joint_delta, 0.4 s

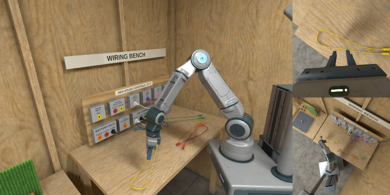R joints 33 31 49 121 -45 35 42, 518 54 111, 18 1 -98, 8 -100 0, 30. Torso joints 521. Base. Camera 445 765 658, 9 -95 -31, -100 -8 -5

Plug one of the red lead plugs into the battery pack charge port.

R794441638659527350159500 B500500500
